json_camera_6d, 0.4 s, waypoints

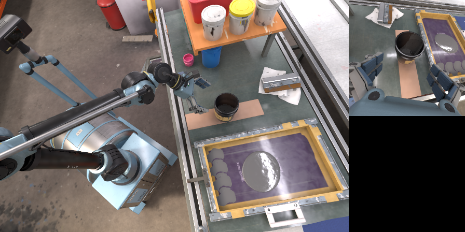R 140 -77 834, 78 35 53, -15 91 -38, 120. Camera 893, -15 -40 -90
{"arm": {"position": [0.140, -0.077, 0.834], "rotation": [0.612, -0.219, -0.760, -0.149, 0.912, -0.383], "gripper": 0.120}}

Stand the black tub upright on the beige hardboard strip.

{"done": true}
